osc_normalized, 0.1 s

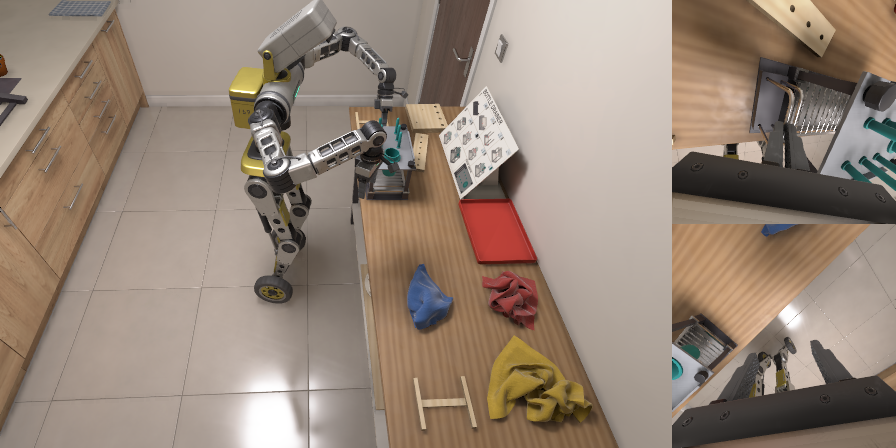R 420 -370 283, 0 0 -100, -32 -95 0, 72. L 447 161 136, 8 -42 -91, 16 -89 43, 5. Base. Camera 443 -1363 1238, -8 65 -76, 99 15 3

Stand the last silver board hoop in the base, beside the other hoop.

[0.000, 0.000, 0.000, 0.000, 0.000, 0.000, -0.31, 0.003, -0.001, -0.013, 0.000, 0.000, 0.000, 1.00, 0.000, 0.000, 0.000]
